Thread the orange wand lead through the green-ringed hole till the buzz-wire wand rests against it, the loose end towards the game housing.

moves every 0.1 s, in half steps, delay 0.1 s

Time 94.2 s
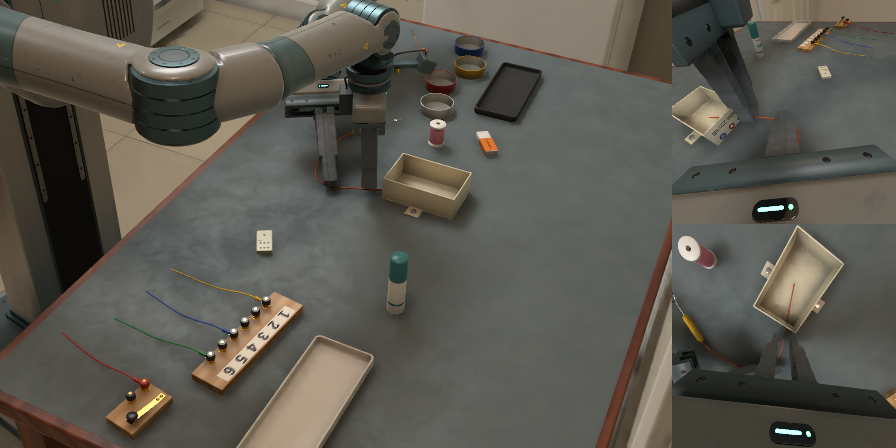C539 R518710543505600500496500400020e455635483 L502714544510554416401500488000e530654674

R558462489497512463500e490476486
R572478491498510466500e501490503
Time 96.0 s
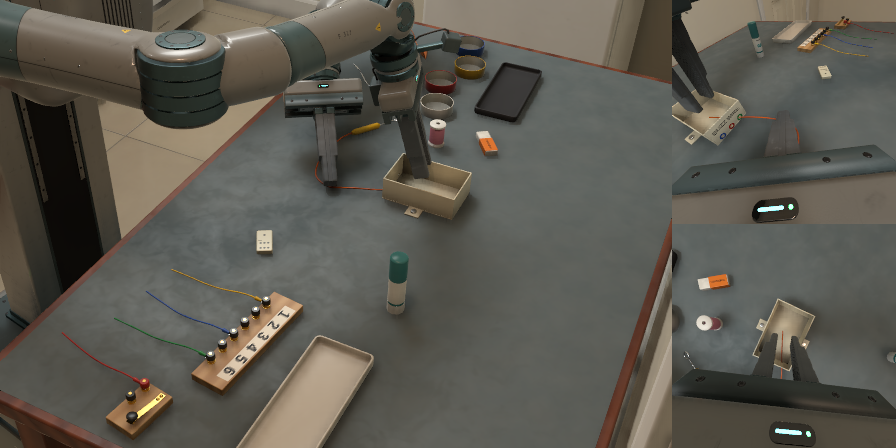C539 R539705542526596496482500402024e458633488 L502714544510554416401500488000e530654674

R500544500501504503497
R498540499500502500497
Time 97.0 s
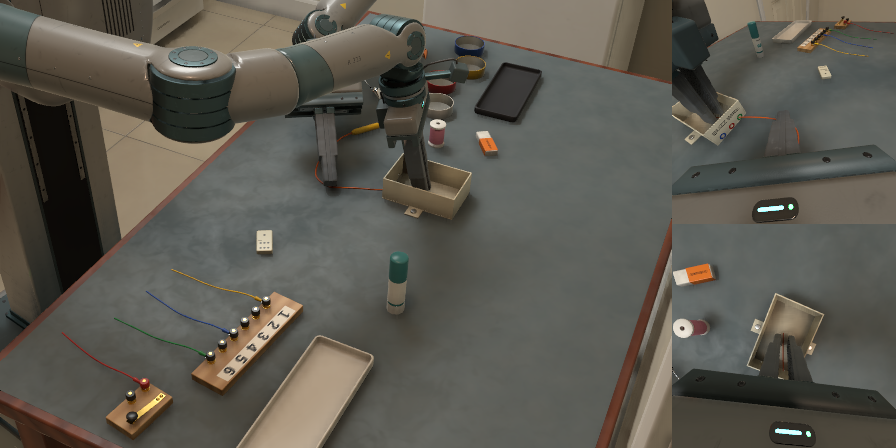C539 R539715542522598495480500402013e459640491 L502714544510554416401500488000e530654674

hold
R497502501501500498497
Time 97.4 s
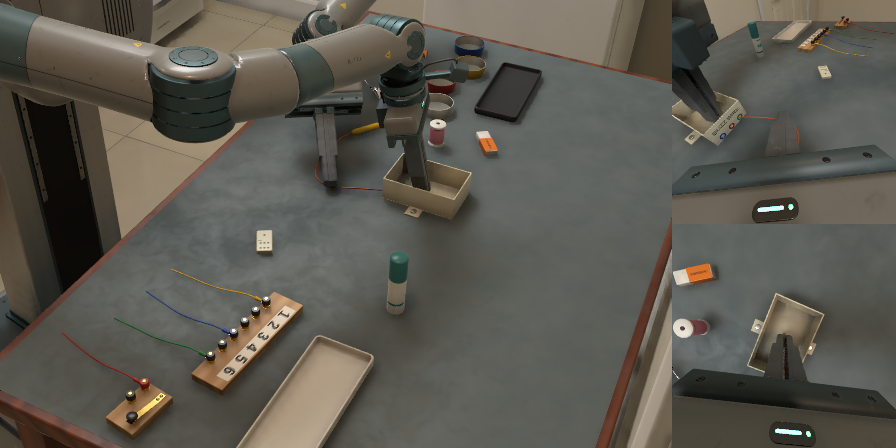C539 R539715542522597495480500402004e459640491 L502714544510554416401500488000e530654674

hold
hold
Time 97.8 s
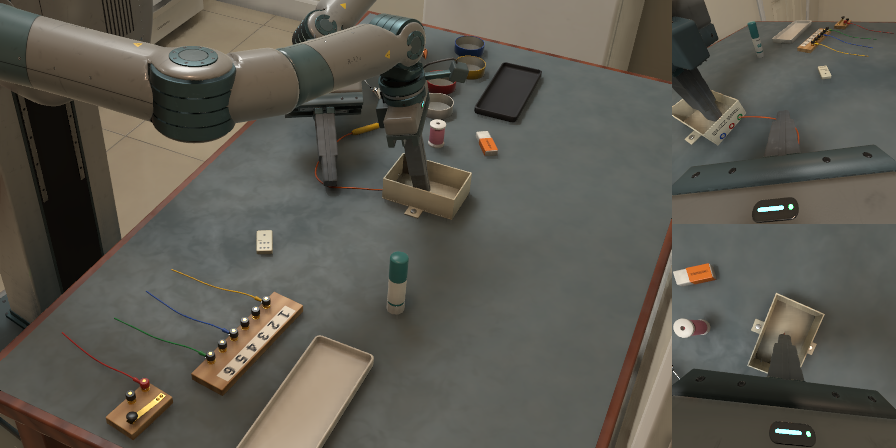C539 R539715542522598495480500402000e459640491 L502714544510554416401500488000e530654674

hold
R498498499 L501492503
R498494499 L504484508500500500500
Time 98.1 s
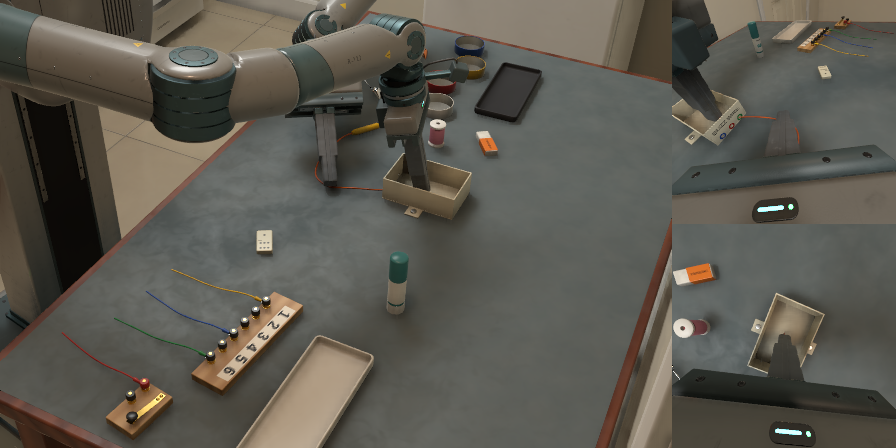C539 R539715542522598495480500402000e459640491 L502714544510554416401500488000e530654674

R503484499501500498500 L512478521498504499500
R508472496499500496500e501480503 L520474536494508498510
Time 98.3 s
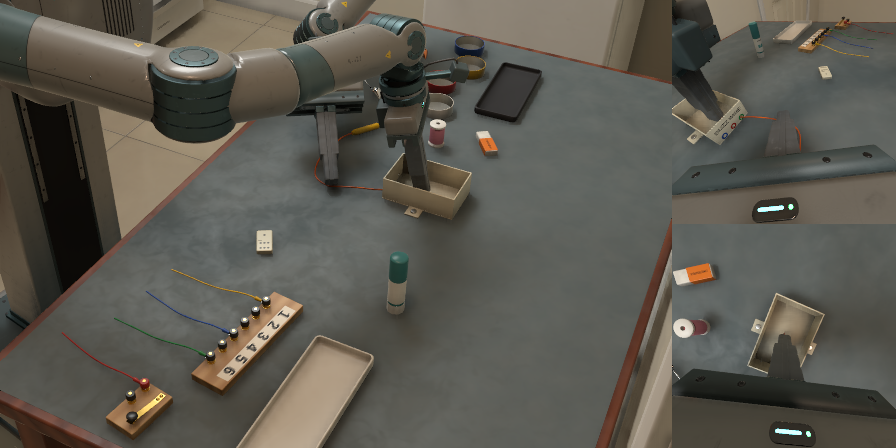C539 R539715542521598495480500402000e459640491 L503713545510554416401500488000e530653675

R518454491499502491500 L530466551496508499509
R526440483498504487500 L538456567500506500512
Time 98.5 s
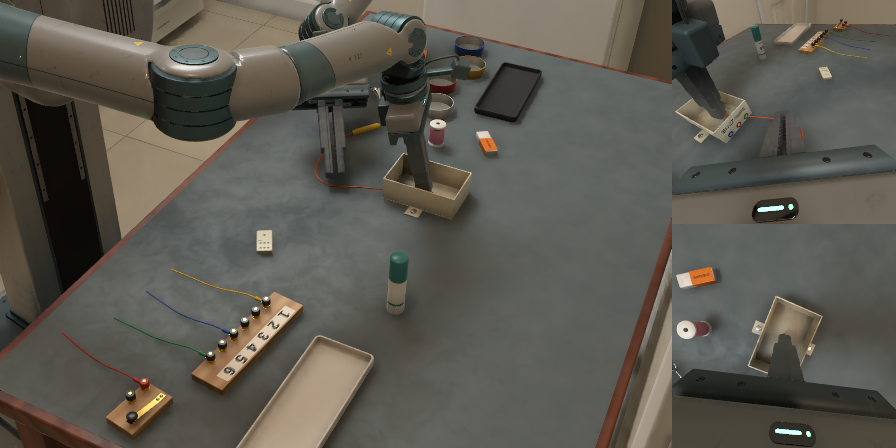C539 R541712541523597495479500402000e459637491 L505710549508553415400500491008e527649682

R541434463496504480500 L541444574508500501500
R553432439494506473500 L541434576515496500516
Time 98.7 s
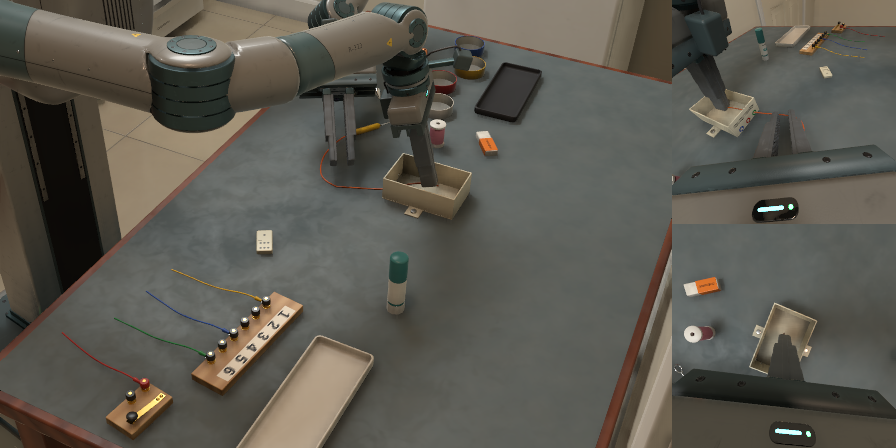C539 R544707540527596494478500402000e459635490 L509707555507554416400500492019e523644689

R563448420491508468500 L540426574520494502500
R568462404491508463500 L539424569522496503511e448456565
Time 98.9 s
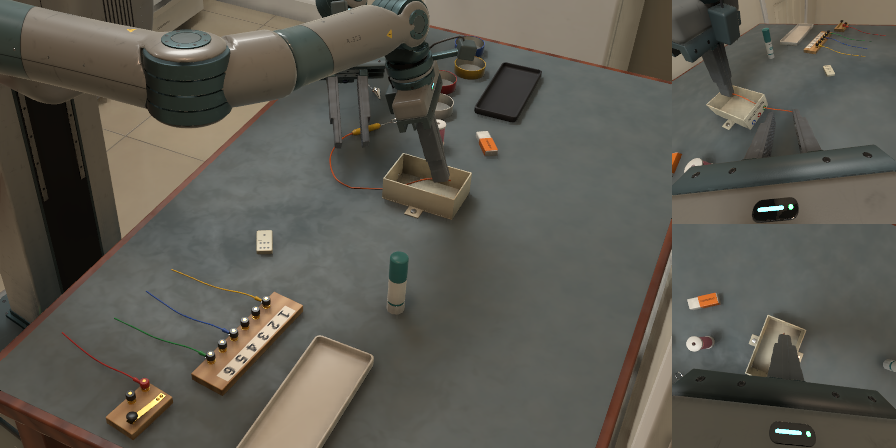C539 R548703534535593492476500403000e457633487 L512701561508557419400501490033e519638696

R571478401491508463500e480502464 L539426561524498503500e456468551
R572486399491508463500 L534432553524500503506
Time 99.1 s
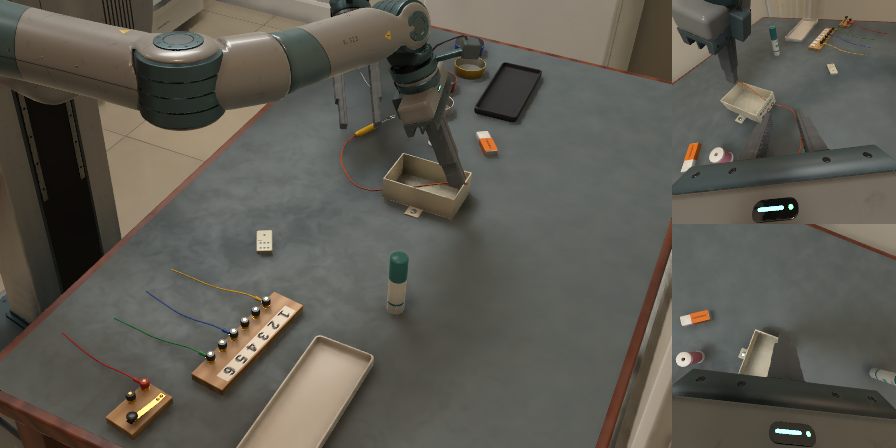C539 R554701526543589488474500403000e456633484 L516696566509562422401500489044e515635701

R572488405491508463500 L525440540520502502500
R570492411490508465500 L517452531518502502500
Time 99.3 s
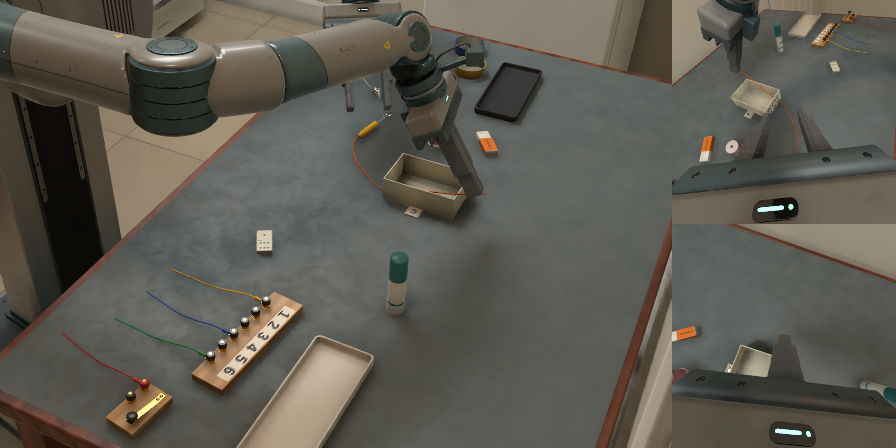C539 R558700520549586486473500404000e455633483 L518692569509566425401500489050e514634702

R571500424489508467500 L511470518512502502500
R569510434491508470500 L505482510
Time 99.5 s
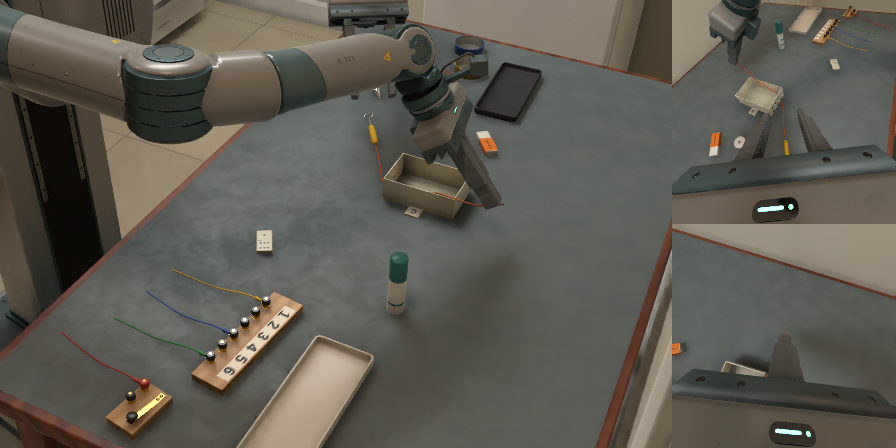C539 R564700514556581483471500404000e454634481 L520688571508569428401500489050e513633704

R565520441490506472500
R558530449491504474500
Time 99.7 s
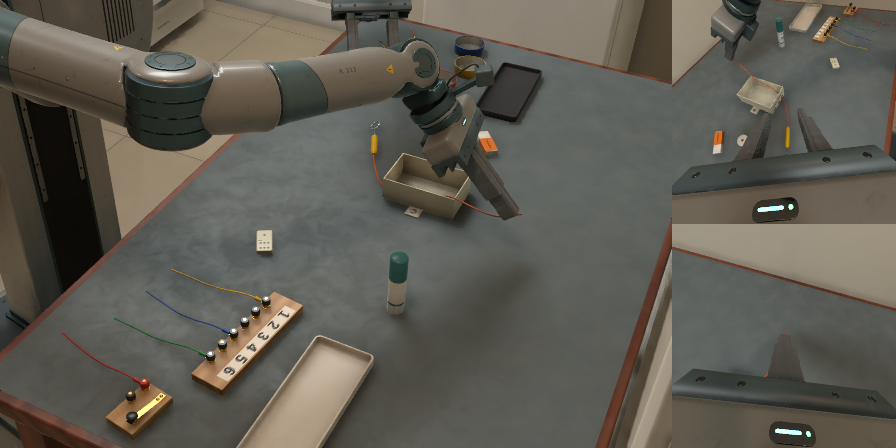C539 R570701508562576480468500405000e454636481 L520687572507571430401500490050e512632704

R552534456492504479500
R548534461495504484500
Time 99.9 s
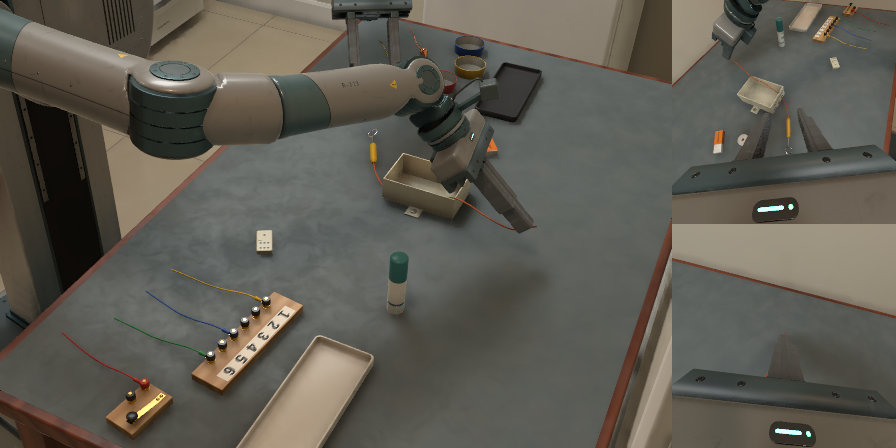C539 R575703504567571477467500405000e454640481 L520687572507571430401500490050e512632704

R543530463496502486500
R540526467497502491500
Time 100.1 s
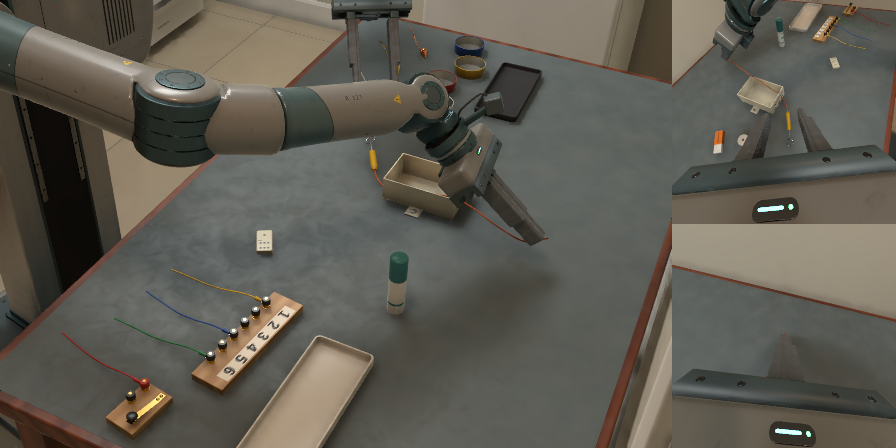C539 R579706501569568475466500406000e455643483 L520687572507571430401500490050e512632704

R536520467498502493500
R533516470497502495500
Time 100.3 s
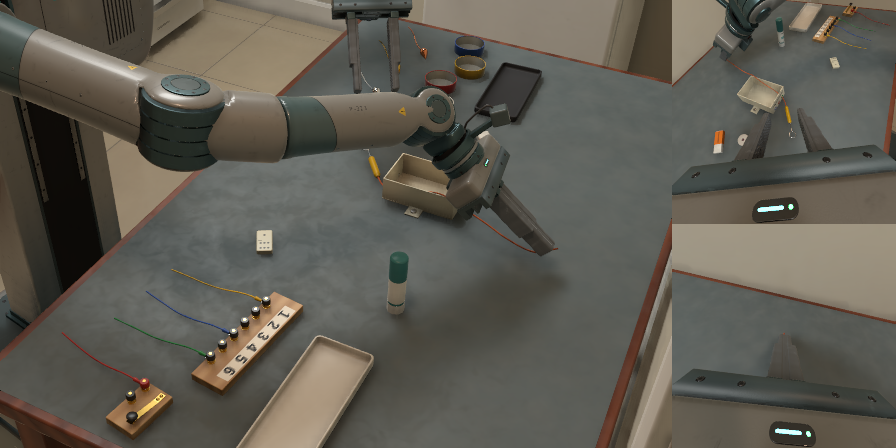C539 R583709498571566474466500406000e456647486 L520687572507571430401500490050e512632704

R529512476
R524510478499500496500
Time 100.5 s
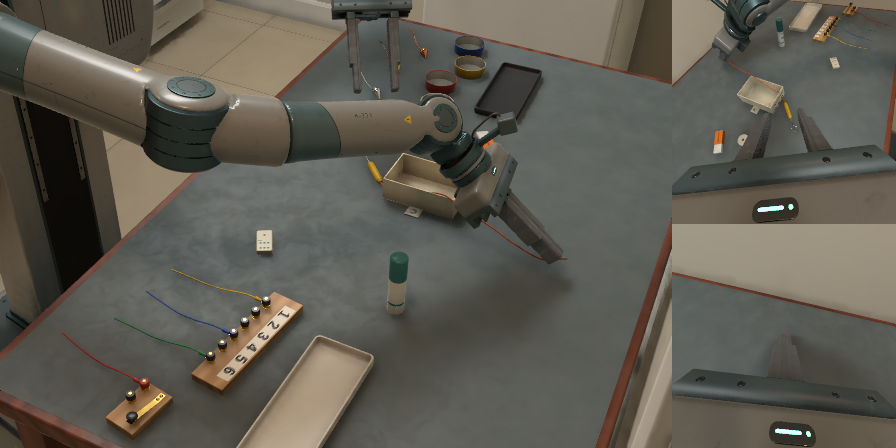C539 R585710496571565474465500406000e457648487 L520687572507571430401500490050e512632704

R518506483
R515506486
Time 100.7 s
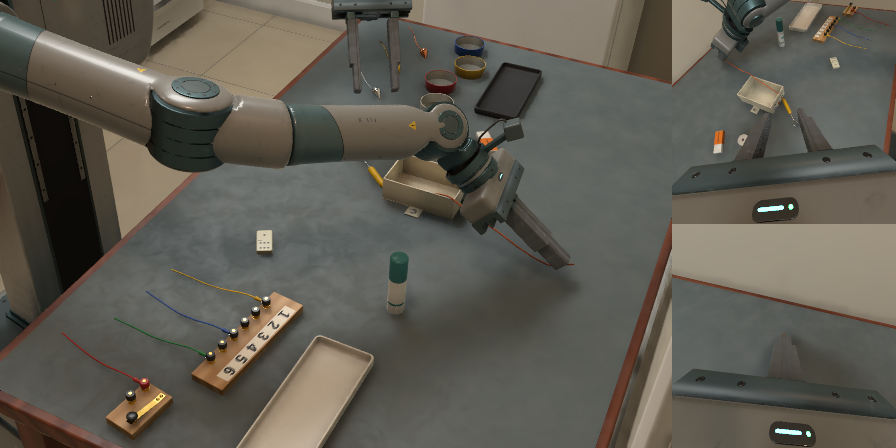C539 R587711495572565474465500406000e458649489 L520687572507571430401500490050e512632704

R512504487
R509502490
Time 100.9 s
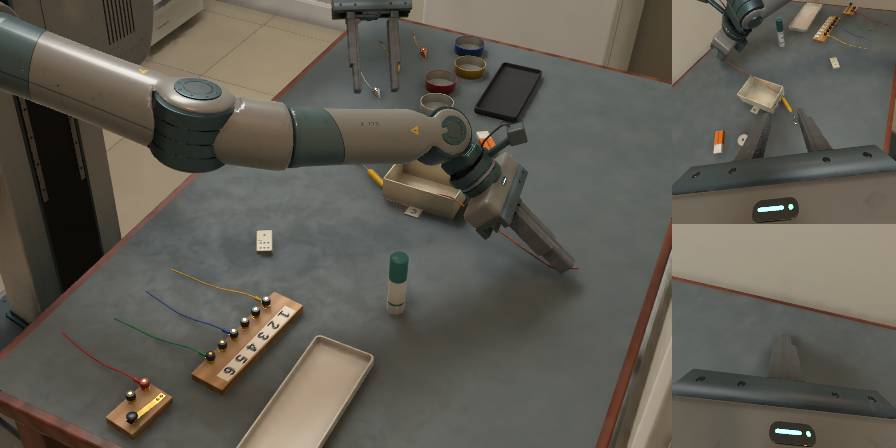C539 R588712493572564474466500406000e458650490 L520687572507571430401500490050e512632704

hold
hold
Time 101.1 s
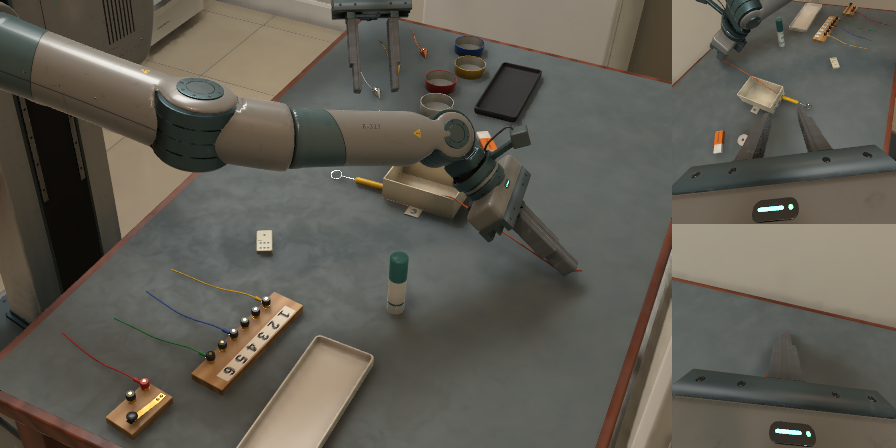C539 R589712493572564474466501406000e459651491 L520687572507571430401500490050e512632704

hold
hold
hold
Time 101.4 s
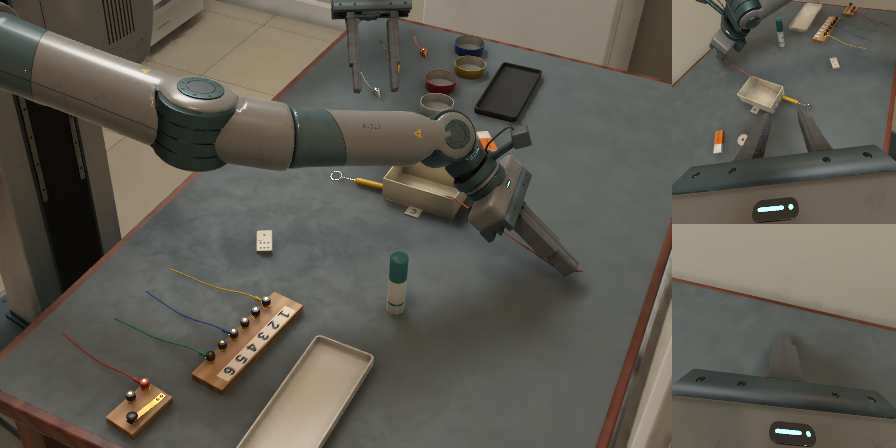C539 R589712493572564474466501406000e459651492 L520687572507571430401500490050e512632704

R499498497
L501500498
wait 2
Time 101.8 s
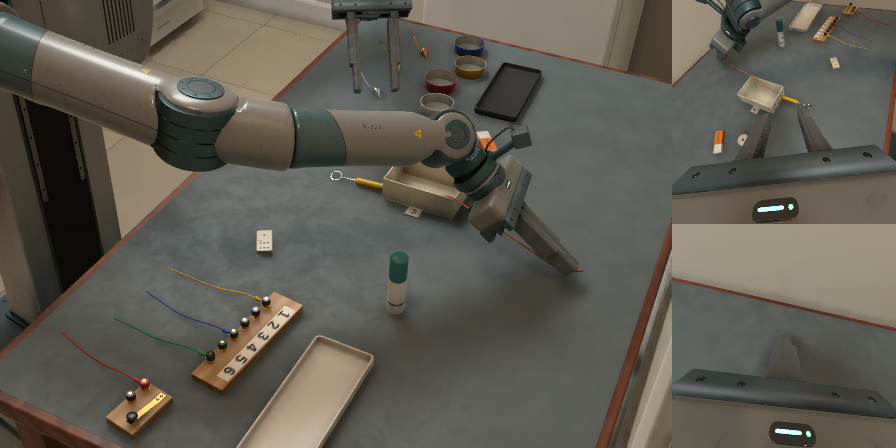C539 R589712493572564474466501406000e459651492 L520687572507571430401500490050e512632704

L498498499
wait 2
R499498497498500499524
